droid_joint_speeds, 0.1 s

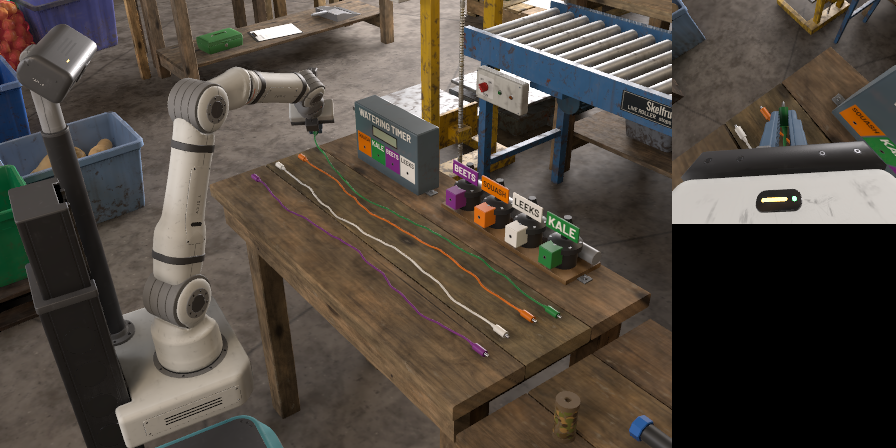R joints -31 18 94 33 38 -54, 566 390 951, 28 56 -78, 90 -44 0, 12. Torso joints 289. Base. Camera -128 -1329 1834, 33 77 -54, 90 -43 -7

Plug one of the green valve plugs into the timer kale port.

[0.00, -0.21, 0.27, -0.92, -0.43, 1.55, 1.00, 0.000, 0.000, 0.000, 0.00]
